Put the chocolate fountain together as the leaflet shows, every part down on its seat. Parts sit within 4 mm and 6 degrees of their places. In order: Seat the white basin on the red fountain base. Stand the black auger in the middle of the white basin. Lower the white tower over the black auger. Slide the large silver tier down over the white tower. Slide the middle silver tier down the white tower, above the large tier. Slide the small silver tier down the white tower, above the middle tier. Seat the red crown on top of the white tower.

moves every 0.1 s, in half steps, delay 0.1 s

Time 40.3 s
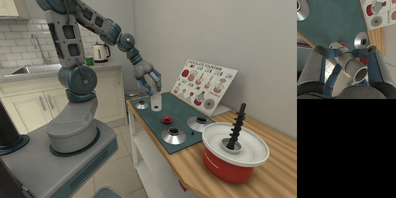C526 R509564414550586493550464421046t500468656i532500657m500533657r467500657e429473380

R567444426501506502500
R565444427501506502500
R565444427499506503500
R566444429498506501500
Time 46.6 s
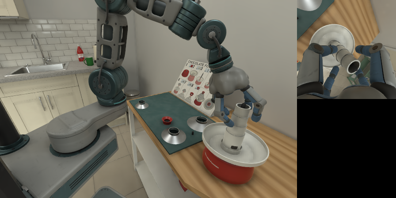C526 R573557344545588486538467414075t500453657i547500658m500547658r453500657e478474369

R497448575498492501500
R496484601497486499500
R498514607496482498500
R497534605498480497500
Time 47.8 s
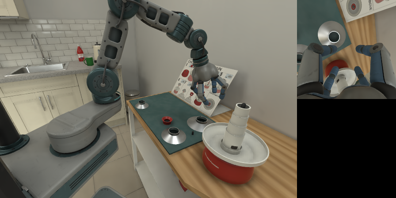C526 R571569396535594499569473433076t500452657i548500658m500548658r452500657e484479383

R504580530499486536500
R504586521500488535500
R501586516500492531500
R501574509500496519500
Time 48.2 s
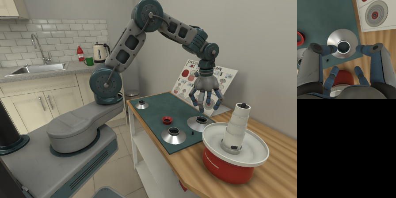C526 R571586403509600500580492441076t500452657i548500658m500548658r452500657e502489387

R502556503501498509500
R498530501
R500510500
hold
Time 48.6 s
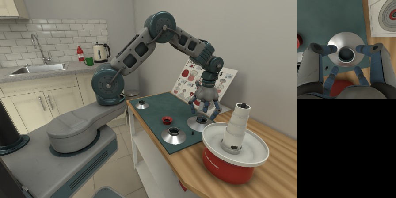C526 R571598404499600500582500442076t500452657i548500658m500548658r452500657e511496388

hold
R500514500t500502499i496500499m500496499r504500499
R500530500t500507499i489500498m500489498r511500498
R500534500t500503499i495500499m500495499r505500499
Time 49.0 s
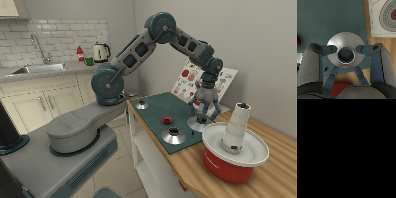C526 R571600404500600500582500442073t500454657i546500657m500546657r454500657e511497388

R500528500t500499501i502500501m500502501r498500501
R500516500m500505501
Ri504500501r496500501
R500500500
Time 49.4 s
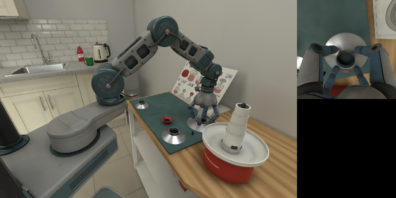C526 R571605404500600500582500442072t500454658i545500658m500545657r455500658e513499388

hold
hold
Rt500506500i495500500m500495500r505500500
hold
Rt500506500i495500500r505500500
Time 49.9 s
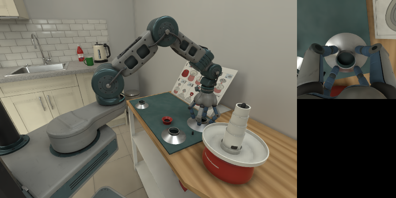C526 R571605404500600500582500442067t500457658i544500658m500543657r457500658e513499388

Rt500506500i495500500m500495500r505500500
Rt500506500i495500500m500496500r505500500
Rt500503500i495500500m500496500r505500500
Rt500499500i495500500m500499500r500500499
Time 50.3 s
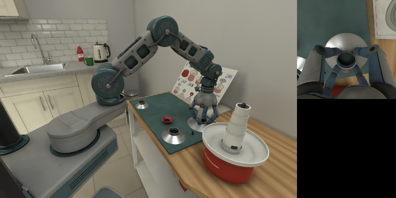C526 R571605404500600500582500442056t500463658i537500658m500538657r462500658e513499388

Rt500502500i499500500r501500500
Rt500508497i492500497m500491497r510500497
Rt500514495i483500494m500482494r520500494
Rt500517493i477500490m500476491r526500490
Rt500516494
R500486500i478500491
R500464500
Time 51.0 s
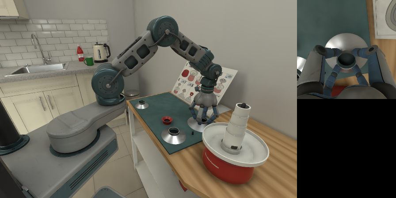C526 R571605404500600500582500442052t500466657i535500657m500537657r463500657e513499388

R499436498
R500410496500504500500
R500392493500508500500
R501386490500510500500
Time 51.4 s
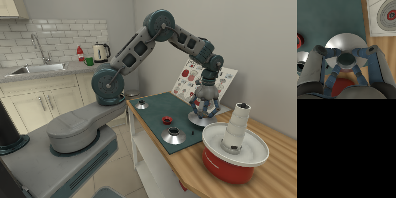C526 R571593404500600500581500442052t500466657i535500657m500537657r463500657e509494387

R501386486500510500500
R502386480498512501500
R503388470499514503500
R503390463501514502500
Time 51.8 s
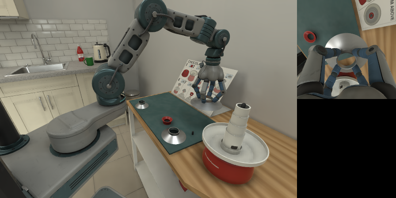C526 R571569401501600500576499436052t500466657i535500657m500537657r463500657e503487383

R503396451500514500500
R504402441500512500500
R504416427498512501500
R505430410499514503500e505500471
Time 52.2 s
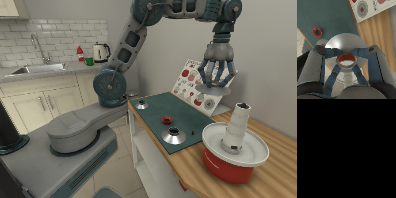C526 R571547391501600500570500428052t500466657i535500657m500537657r463500657e500483377

R505448401501514502500e509500469
R505466394500514500500e509502461
R506480388500512500500
R508486383498512501500
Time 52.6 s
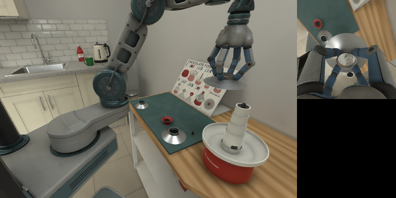C526 R572535371500600500562500422052t500466657i535500657m500537657r463500657e501482371

R506498388498510501500
R505520398500508500500
R503538425e502494466
R502548461e499494479
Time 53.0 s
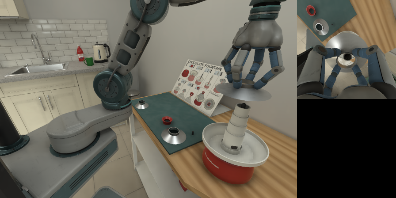C526 R574535348500600500556500417052t500466657i535500657m500537657r463500657e504482360

R502548487e496496493
R500546500e497500502
R499532503
R498514501
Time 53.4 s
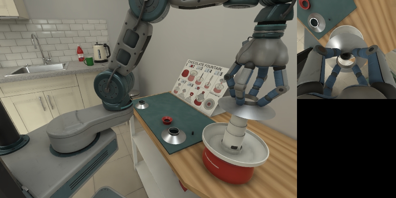C526 R574545343500600500556500417052t500466657i535500657m500537657r463500657e504481357

R500502500t500515495i478501491m499477491r524501490
hold
Ri478501491m499477491r524501490
R500500500i478501491m499477491r524501490
R498508501i478501491m499477491r524501490
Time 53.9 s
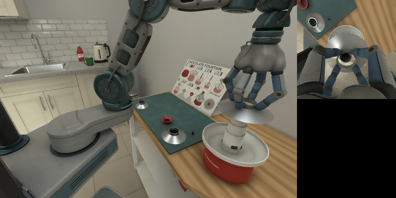C526 R574547343500600500556500417052t500466657i535500657m500537657r463500657e503481357

R498520504i478501491m499477491r524501490
R498538504i478501491m499477491r524501490
R498550501i478501491m499477491r524501490
R500556500i478501491m499477491r524501490
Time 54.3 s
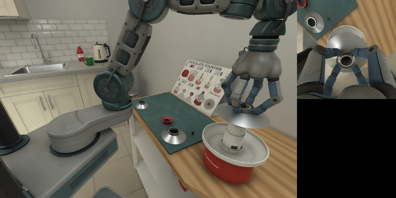C526 R574553343500600500556500417052t500466657i535500657m500537657r463500657e503482358

R500552500i478501491m499477491r524501490
R500540500i478501491m499477491r524501490
R498528501i478501491m498477491r524501490
R500520500i478501491m498477491r524501490
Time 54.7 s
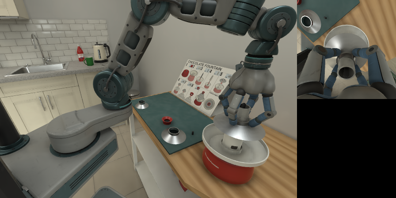C526 R574563343500600500556500417052t500466657i535500657m500537657r463500657e505483358

R500516500i478501491m498477491r524501490
R500510500i478501491m498477491r524501490
Ri478501491m498477491r524501490
Ri478501491m498477491r524501490
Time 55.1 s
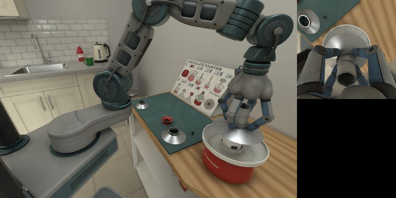C526 R574566343500600500556500417052t500466657i535500657m500537657r463500657e505483358

Ri478501491m498477491r524501490
Ri478501491m498476491r524501490
R500508500i478501491m498476491r524501490
R500522500t500514495i478501491m498476491r524501490
R500532500i478501491m498477491r524501490
R499532498i478501491m498477491r524501490
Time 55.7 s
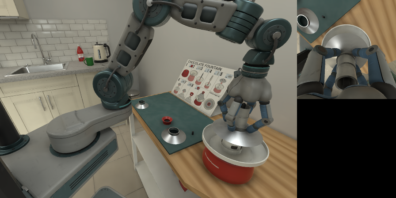C526 R574569343500600500556500417052t500465657i535500657m500537657r463500657e506484358

R499522498i478501491m498477491r524501490
R500510500i478501491m498477491r524501490
Ri478501491m498477490r524501490
Ri478501491m498477491r524501491
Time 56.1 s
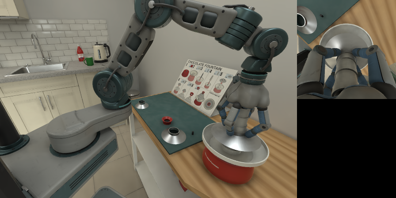C526 R574573343500600500556500417052t500465657i535500657m500537657r464500657e507485358

Ri478501491m498477491r524501490
Rt500511497i483501494m498482494r518501494
Rt500504499i494500498m499494498r506500498
R498500501t500499500i501500500m500501500r499500500
R500498500t500497500i503500500m500503500r497500500
R500494500t500495500i505500500m500505500r495500500
R500480500t500491500i508500500m500508500r493500500
R500460500t500493500m500505500r495500500
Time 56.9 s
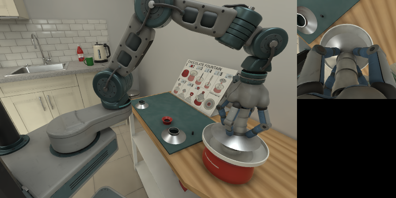C526 R574572343500600500556500417059t500462657i538500657m500540657r460500657e507485358

R500438500t500496500
R500422500
R500412500
R497412502499500498500
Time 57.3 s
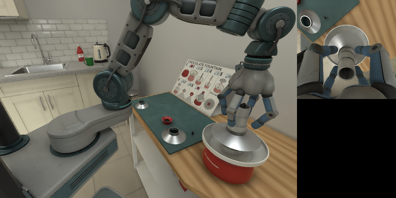C526 R574558343500600500556500417071t500455657i545500657m500545657r455500657e503482358

R482418516498496492500
R462430533496492482500
R444460546493488474500
R435490552491484470500
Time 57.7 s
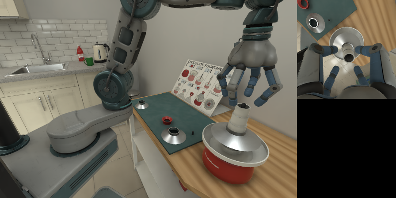C526 R569542348510599498559493420071t500455657i545500657m500545657r455500657e488476364

R436512553489480471500
R438520552489478474500
R440526551489478474500
R439530549486478473500
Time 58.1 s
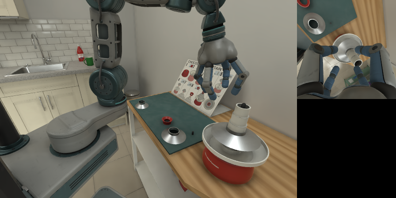C526 R556544359531595494567474430071t500455657i545500657m500545657r455500657e462473374

R435538552486476478500
R435548554486476485500
R440558551488474500500
R447564547490474514500
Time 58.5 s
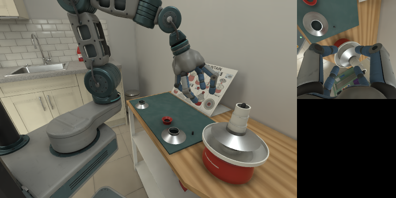C526 R545551368545589492571459443071t500455657i545500657m500545657r455500657e447474378

R459566540494476525500
R466566533497478530500
R474570526498478532500
R478572521500478531500
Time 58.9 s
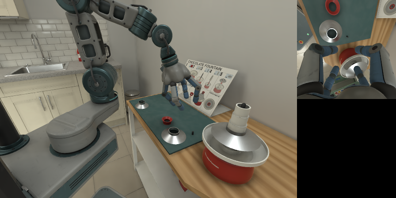C526 R535565377534594494585467460071t500455657i545500657m500545657r455500657e448473378

R484576517501478532500
R487582513503480531500
R491588508503484528500
R495588508503488524500
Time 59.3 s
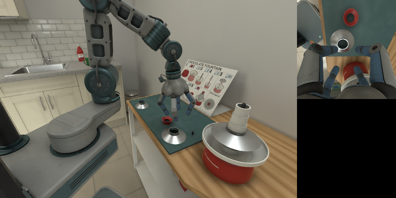C526 R531582381512599498596488474071t500455657i545500657m500545657r455500657e466473378

R498572504502492515500
R498554501
R498526501
R498508501
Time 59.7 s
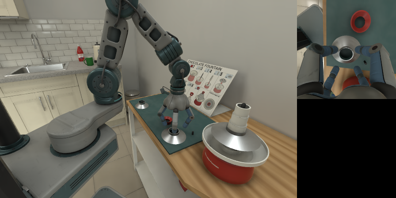C526 R530597382500600500598500480071t500455657i545500657m500545657r455500657e483477378

R500500500
hold
hold
R500514500t500502500i497500500m500498500r503500500
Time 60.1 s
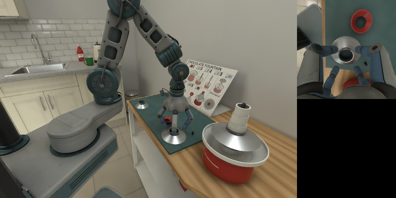C526 R530598382500600500598500480071t500455657i545500657m500545657r455500657e484478378

R500530500t500507498i490500498m500490498r511500498
R500534500t500503499i496500499m500496499r504500499
R500528500t500508498i488500497m500488497r512500497
Rt500498501i504500501m500503501r496500501
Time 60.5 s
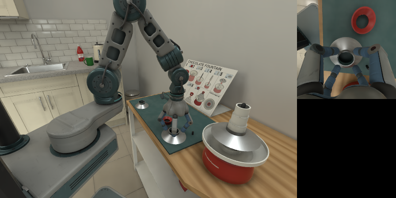C526 R530604382500600500598500480060t500460656i539500656m500539656r462500656e488479378

R500506500
Ri507500502m500507502r492500502
Rr496500501
hold
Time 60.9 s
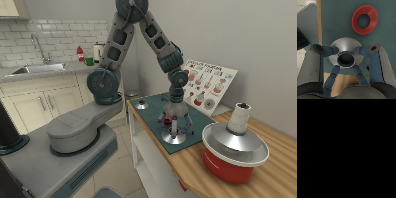C526 R530605382500600500598500480065t500458657i542500657m500542657r457500658e489480379

Rt500504500i496500500m500496500r505500500
Ri495500500
Rt500504500r505500500
Rt500504500i495500500m500496500r505500500
Rt500504500i495500500m500496500r505500500
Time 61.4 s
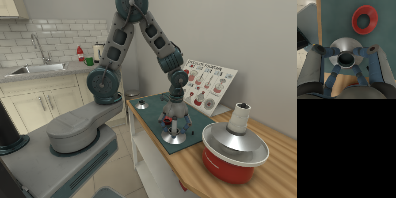C526 R530605382500600500598500480057t500462657i538500657m500538657r462500658e489480379

Rt500504500m500496500r505500500
Rt500501500i495500500m500496500r502500500
Rt500499500i501500500m500496501r500500499
Rt500503499i496500498m500497499r505500498
Rt500509497i487500495m500489496r515500495
Rt500515495i478500492m500481492r523500492
Rt500515495i477500491m500479491r524500491
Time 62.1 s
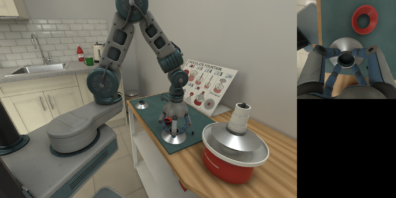C526 R530605382500600500598500480048t500466657i533500657m500533657r467500657e489480379

R500488500m500479491
R500466500t500514495r523500490
R500438500501504502500
R502414499501508502500
R504398495500514500500
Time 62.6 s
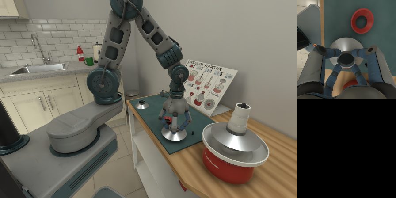C526 R530599382500600500598500479047t500466657i533500657m500533657r467500657e484478378

R507390493500522500500
R511388491500528500500
R516390488498530501500
R520392483499530503500
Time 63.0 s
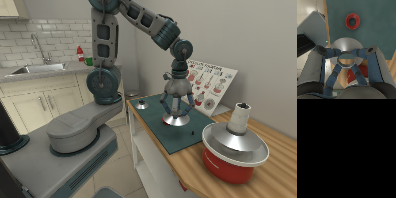C526 R531576381501600500594499465047t500466657i533500657m500533657r467500657e469474376

R526394477501532502500
R533396470500532500500
R541402463500532500500
R553414456501530502500
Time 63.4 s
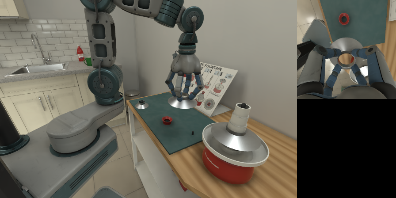C526 R536554376501600500584500445047t500466657i533500657m500533657r467500657e465473375

R566430443501530502500
R577450434498530501500
R581470429498532501500
R585482429500530500500
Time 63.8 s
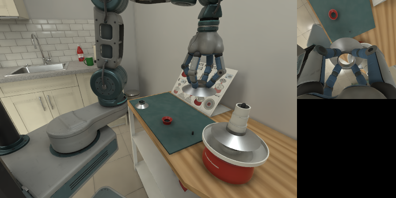C526 R549539365500600500570500429047t500466657i533500657m500533657r467500657e477474370

R588488425500528500500
R581496426500522500500
R576510432499516498500
R558526450501510497500
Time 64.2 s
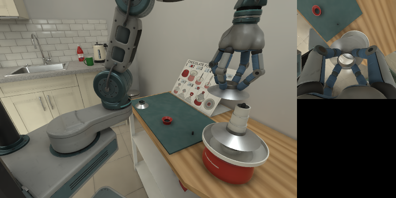C526 R566536350499600500555501416047t500466657i533500657m500533657r467500657e496478361

R531540474i478499491r523499491
R509544492i478499491r523499491
R499542498i478499491r523499491
R500532500i478499491r523499491
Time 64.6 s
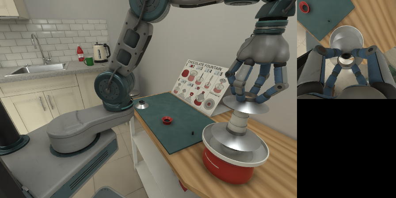C526 R574543343500600500551501414047t500466657i533500657m500533657r467500657e504481357

Ri478499491r523499490
Ri478499491r523499490
Ri478498491r523498491
Ri478498491r523498491
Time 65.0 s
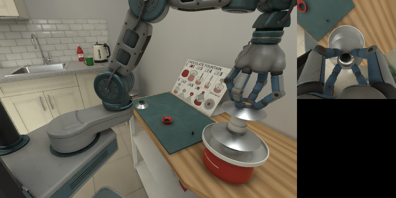C526 R574547343500600500551500414047t500466657i533500657m500533657r467500657e503481357

R500502500i478498491r523498491
R497510499i478498491r523498491
R497518499i478498491r523498491
R497528499i478498491r523498490e501508509
R498536501i478498491r523498490e502508511
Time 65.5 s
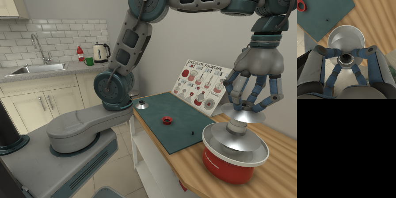C526 R574550343500600500551500414047t500466657i533500657m500533657r467500657e503481357

R499534503i478498491r523498491e504506507
R500524500i478498491r523498491e501502502
R499518498i478498491r523498491
R500514500i478498491r523498491
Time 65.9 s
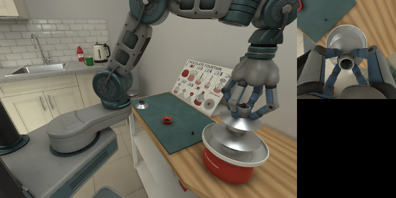C526 R574556343500600501551500414047t500466657i533500657m500533657r467500657e504483359

R500510500i478498491r523498491
Ri478498491r523498491
Ri478498491r523498491
Ri478498491r523498491
Ri478498491r523498491
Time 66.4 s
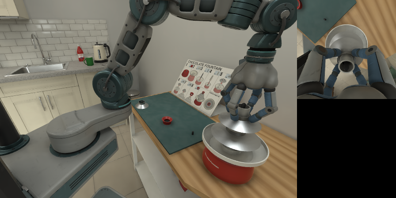C526 R574558343500600500551500414047t500466657i533500657m500533657r467500657e504483359

R500506500i478498491r523498490
R500518500i478498491r523498490
R500528500i478498491r523498491
R500530500i478498491r523498491
R500520500i478497491r523497491
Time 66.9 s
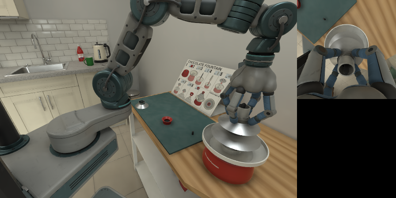C526 R574561343500600500551500414047t500466657i533500657m500533657r467500657e504483359

R498510501i478497491r523497491
Ri478497491r523497491
Ri478497491r523497491
Ri478497491r523497491
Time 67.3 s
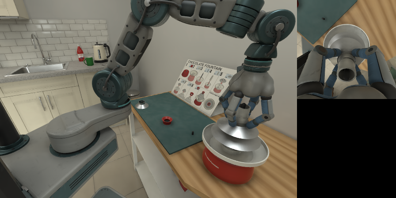C526 R574564343500600500551500414047t500466657i533500657m500533657r467500657e505484359

Rt500511496i483498494m500484494r517498493
R500502500t500504499i494499498m500495498r506499498
R500500500t500499500i501500500m500501500r499500500
Rt500497500i503500500m500503500r497500500
R500496500t500495500i505500500m500505500r495500500
R500478500t500493500i507500500m500507500r492500500
R500456500t500495500r494500500
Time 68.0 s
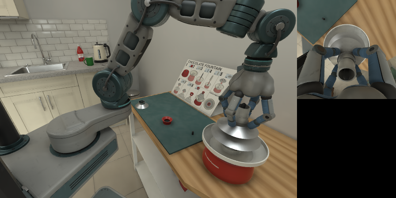C526 R574562343500600500551500414059t500461657i538500657m500538657r461500657e504483359

R499434498i503500500r497500500
R498418504499500498500
R483416522495498491500
R464428548491494485500
